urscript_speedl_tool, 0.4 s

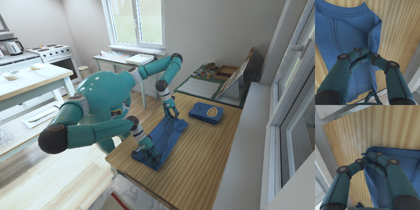R -31 640 444, 48 81 -34, -67 59 46, 0, tips 0 -5 145, 12 7 146, -12 6 146. L 79 605 730, 32 92 -22, 76 -38 -53, 0, tips 0 6 145, 12 -4 146, -12 -5 146. Base. Camera 687, -3 56 83, 100 5 0

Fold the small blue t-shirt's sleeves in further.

speedl(in_tool([0.001, 0.020, 0.002, 0.20, 0.00, 0.00]), a=5) # right
rq_move(254) # right
set_thumb([0.000, 0.000, 0.000]) # right
set_index([0.000, 0.000, 0.000]) # right
set_middle([0.000, 0.000, 0.000]) # right
speedl(in_tool([-0.002, -0.071, 0.030, -0.02, 0.00, 0.00]), a=5) # left
rq_move(255) # left
set_thumb([0.000, 0.000, 0.000]) # left
set_index([0.000, 0.000, 0.000]) # left
set_middle([0.000, 0.000, 0.000]) # left
set_base([0.000, 0.000, 0.000])
